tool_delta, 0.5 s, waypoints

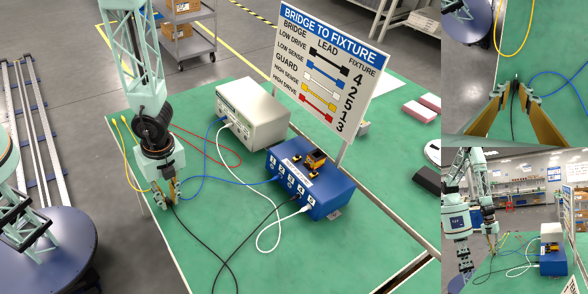R -164 816 577, 0 100 0, 84 0 54, 28. Base. Camera 841, 0 71 71, 100 -1 0

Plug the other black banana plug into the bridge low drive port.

R500500500500500500472 B500500500
